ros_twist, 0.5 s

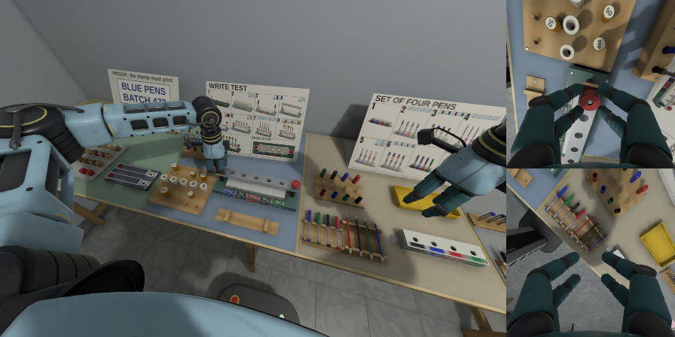R 391 -278 258, 0 0 -100, 76 -65 0, 30, tips 19 -23 131, 19 23 131, -19 24 131, -19 -23 131. L 479 242 102, 1 0 -100, 97 25 1, 20, tips 18 18 131, 19 -18 131, -19 -18 131, -19 18 131. Base. Head 15 50. Camera 128 20 568, 62 17 -77, 26 -97 0

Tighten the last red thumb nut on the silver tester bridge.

right_twist: {linear: {x: 0.000, y: 0.000, z: 0.000}, angular: {x: 0.00, y: 0.00, z: 0.00}}
right_gripper: {position: 0.030}
right_thumb: {thumb_x: 0.000, thumb_y: 0.000, thumb_z: 0.000}
right_index: {index_x: 0.000, index_y: 0.000, index_z: 0.000}
right_middle: {middle_x: 0.000, middle_y: 0.000, middle_z: 0.000}
right_ring: {ring_x: 0.000, ring_y: 0.000, ring_z: 0.000}
left_twist: {linear: {x: -0.001, y: 0.001, z: -0.001}, angular: {x: -0.02, y: 0.00, z: 2.20}}
left_gripper: {position: 0.020}
left_thumb: {thumb_x: 0.000, thumb_y: 0.000, thumb_z: 0.000}
left_index: {index_x: 0.000, index_y: 0.000, index_z: 0.000}
left_middle: {middle_x: 0.000, middle_y: 0.000, middle_z: 0.000}
left_ring: {ring_x: 0.000, ring_y: 0.000, ring_z: 0.000}
cmd_vel: {linear: {x: 0.000, y: 0.000}, angular: {z: 0.000}}
head: {pan: 0.00, tilt: 0.00}
